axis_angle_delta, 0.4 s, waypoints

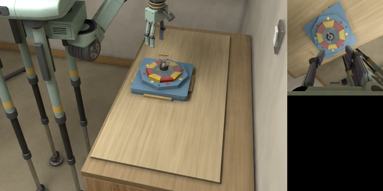R 541 6 1092, 0 0 -100, -61 -79 0, 60. Base. Camera 616 -1156 1771, -8 76 -65, 99 11 0

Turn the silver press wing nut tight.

done
